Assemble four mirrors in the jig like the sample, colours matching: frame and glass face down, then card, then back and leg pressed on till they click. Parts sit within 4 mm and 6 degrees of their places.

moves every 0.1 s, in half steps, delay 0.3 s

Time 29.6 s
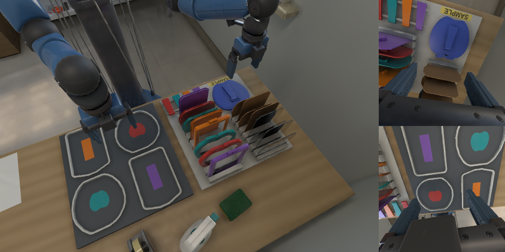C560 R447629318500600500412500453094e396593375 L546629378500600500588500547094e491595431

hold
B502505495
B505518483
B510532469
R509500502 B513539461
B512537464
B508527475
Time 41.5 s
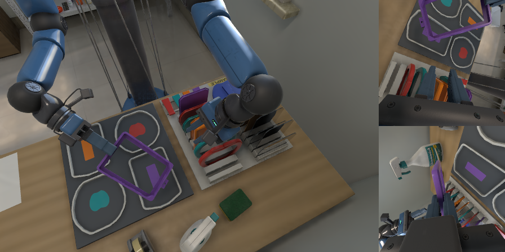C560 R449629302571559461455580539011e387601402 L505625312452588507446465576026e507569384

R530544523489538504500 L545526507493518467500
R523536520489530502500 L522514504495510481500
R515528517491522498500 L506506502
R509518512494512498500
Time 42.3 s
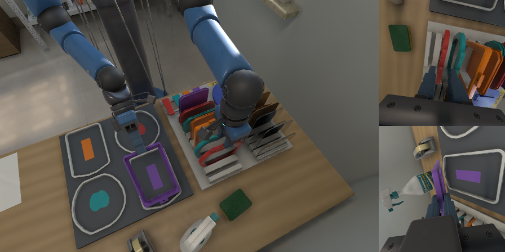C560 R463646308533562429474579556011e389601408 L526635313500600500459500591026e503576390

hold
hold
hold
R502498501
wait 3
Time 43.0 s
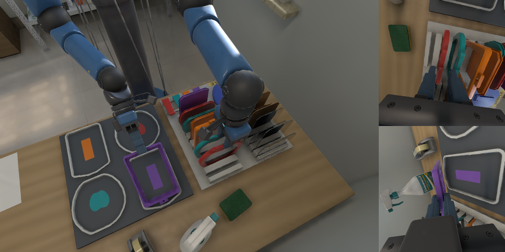C560 R463646308533562429474579556011e389601408 L526635313500600500459500591026e503576390

R499504502 L500514500
R499510502 L500532500
R500516500 L500548500
R500518500499502502500 L500554500
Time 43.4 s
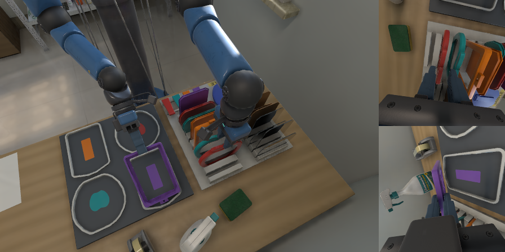C560 R464646308533562429474579556011e389601408 L526635313500600500459500591026e503576390

R500516500 L500548500
R500510500 L501536498
R500506500 L500522500
R500500500498500499531 L499510502500500500474
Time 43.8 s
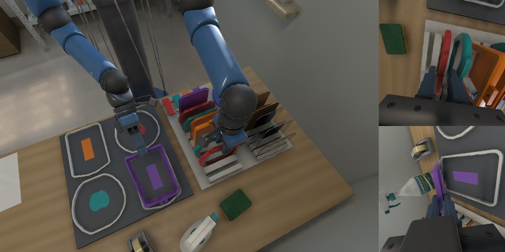C560 R463650309532562428474579556011e389601407 L526646313500600500459500591026e503575389

hold
L500498500
hold
R500500500
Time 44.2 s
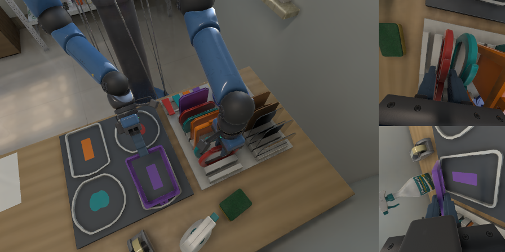C560 R464651308532561428475579556011e389601407 L526651313500600500459500591025e504574388

hold
hold
hold
R499502502502500501500 L500496500
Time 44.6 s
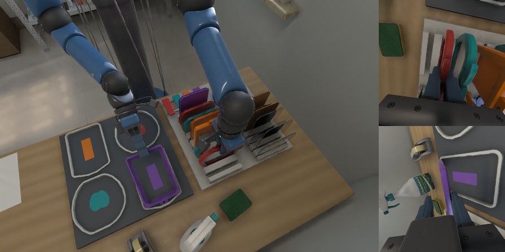C560 R464651308532561428475579556042e389601407 L526650313500600500459500591013e504574388

R498512506506500502500 L500482500
R494526511510500503500 L499464502
R493542515515500507500 L494454498496500509500
R491552518518500509500 L488452496490500523500
R492556517520500510500 L482462491482500539500
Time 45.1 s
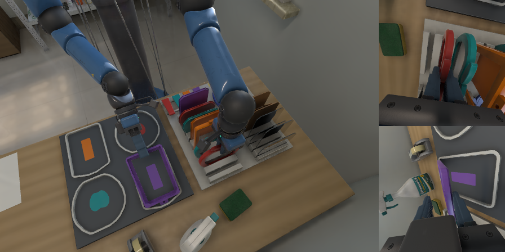C560 R463652309532563429474578557042e390601407 L526649313500600500459500591013e504574388

R493558515520500510500 L476474489476500552500
R497550510517500508500 L471478485474500558500
R497542508514500505500 L470472480474498561500
R498530506510500503500 L464456468479492554500
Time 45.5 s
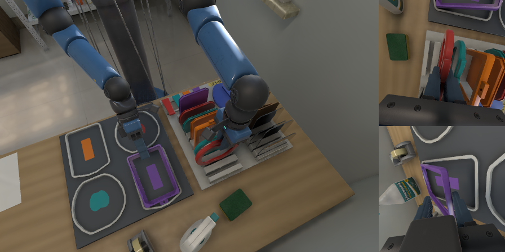C560 R461663312528573438470568567042e392601405 L523639312483598492459500591013e506577391

R497518508508500503500 L454440458488488546500
R493508510 L438426453498484542500
R493502512 L423422456510480543500
R492496517 L408430472522482547500
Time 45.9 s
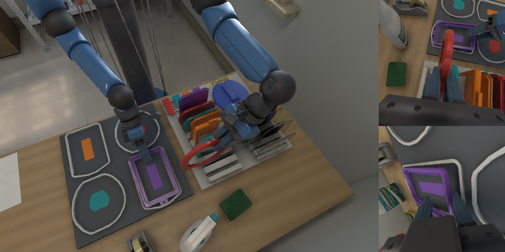C560 R461672314524581446467559574042e395600401 L517633307445579475457498590013e514575393

R491490518 L398444492532488550500
R488476519501496498500 L393460512541492549500
R481466521501490498500 L393474524545496547500
R467464523501482496500 L395482536549500545500
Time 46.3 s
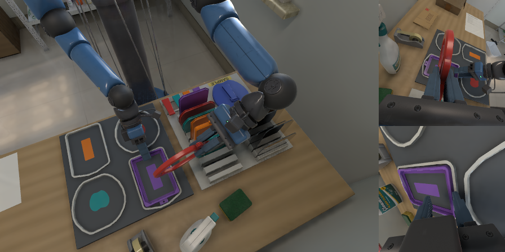C560 R460673317523582447466558575042e393601403 L500617298425560471449476582013e512571388

R450466522503474492486 L399484544553502543500
R436468514504468488500 L402482543552506540500
R431470505505466484500 L411478538548508536500
R432470493503468480500 L434482527538506526500
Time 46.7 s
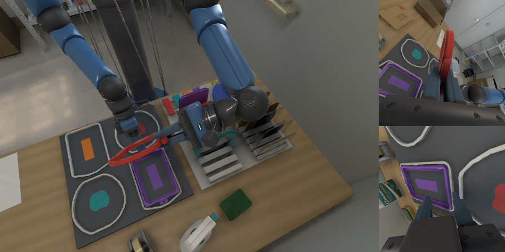C560 R455667321529582450462558572042e387601410 L477610303409537485462434565013e506572387

R435466483499468474500 L457488517527504518500
R439454474491464468500 L480492510513502510500
R443438466482464461500 L495498504
R445424463473464457500
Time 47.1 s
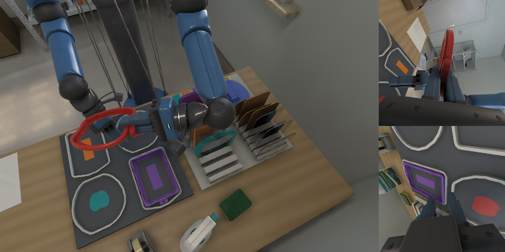C560 R440660323549578462452561564028e382601418 L458606311401516498485408537013e499574387

R448414466464466455500
R453410469457468457500
R460408477453470459500
R468408486452472461500 L500498500
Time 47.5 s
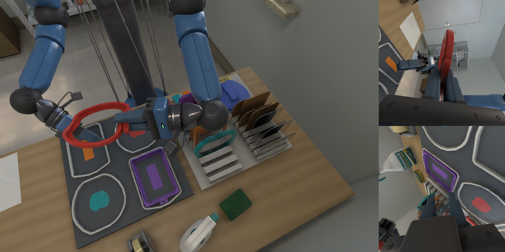C560 R427647317578556471458580542028e384602412 L455605313401511500489406532013e498575388

R478410493454472462500
R492416501454472465500
R502426507457472467500
R508448509470478477500
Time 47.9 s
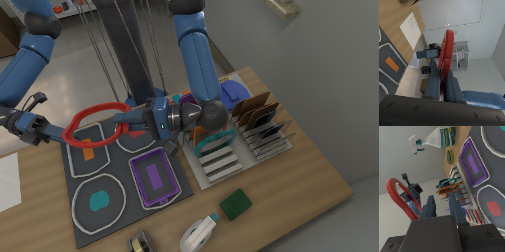C560 R418627311596519478481598503028e381601400 L455605312401512500489406532013e498575387

R510468507481486485500
R506484505
hold
R500498500500500500500
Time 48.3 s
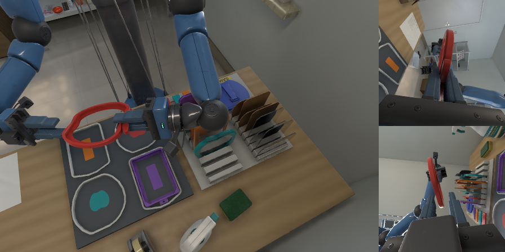C560 R417611312600492496506596472028e378599390 L455605312401512500489406532013e498575387

R500500500
R503500500
R514498501
R530496500
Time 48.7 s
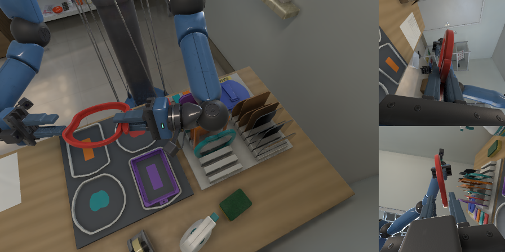C560 R418609313599489499510594468028e378598389 L455605312401512500489406532013e498575387

R542496502
R544496501501498498500
R530496500
R513498500500500500472
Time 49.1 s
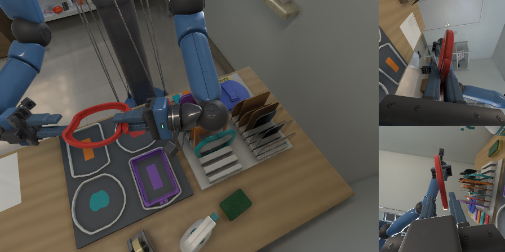C560 R421609313599489499510594468028e379598389 L455605312401512500489406532013e498575387

R504500501
hold
hold
R500498500
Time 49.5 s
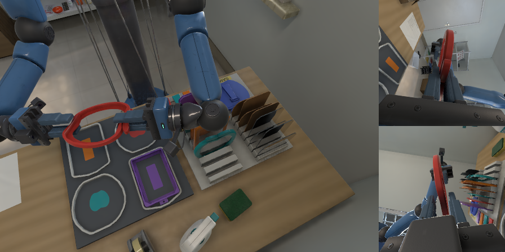C560 R428608313599489500511594468028e381599390 L455605312401512500489406532013e498575387

hold
L500500500500500500513
hold
hold
